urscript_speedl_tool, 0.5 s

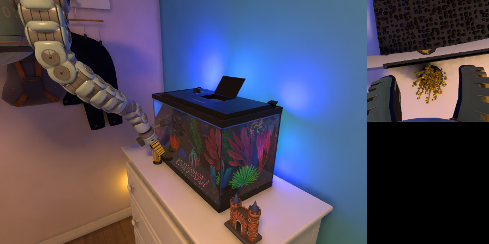R -136 452 917, 36 91 22, 52 0 -85, 64. Camera 482, -1 32 95, 100 2 0

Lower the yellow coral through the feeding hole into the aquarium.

speedl(in_tool([0.000, 0.000, 0.002, -0.01, 0.00, 0.01]), a=5)
rq_move(177)
